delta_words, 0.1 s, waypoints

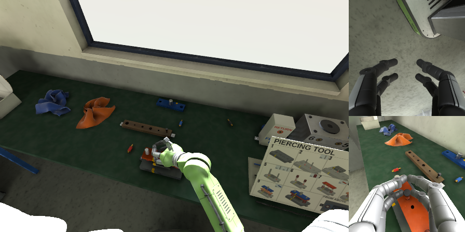R -74 650 353, -59 56 58, 70 1 71, 0, tips 18 -5 146, 18 8 146, -18 15 146, -18 -15 146. L -365 1071 -130, 1 95 -31, 78 -20 -60, 39, tips 18 28 147, 18 -28 146, -18 -28 146, -18 28 147. Base. Head 0 50. Camera 1645, 0 77 64, 100 0 0

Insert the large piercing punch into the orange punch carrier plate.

R right 1 down 5 tipnear 1 tipright 1t500503499i500496498m500496498r500504498 L right 0 tipaway 0 open 1t500500500i500500500m500500500r500500500 B501500500 E499499
